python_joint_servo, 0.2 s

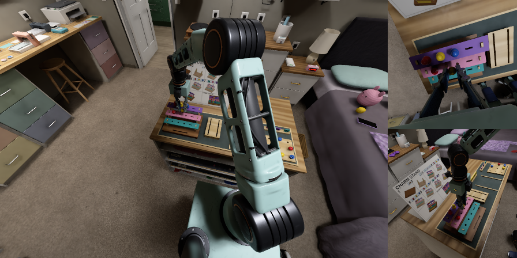R joints -30 46 11 81 -10 55 43, 498 346 155, 0 -1 -100, -1 -100 1, 22. Torso joints 406. Base. Camera -11 152 730, 54 13 -83, 23 -97 0
arm.servo_j([-0.516, 0.794, 0.189, 1.407, -0.168, 0.960, 0.754])
arm.gripper.move(0.022)
torso.move(0.406)
base.move(0.000, 0.000, 0.000)

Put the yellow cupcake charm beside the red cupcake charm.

arm.servo_j([-0.546, 0.836, 0.187, 1.363, -0.169, 0.955, 0.777])
arm.gripper.move(0.000)
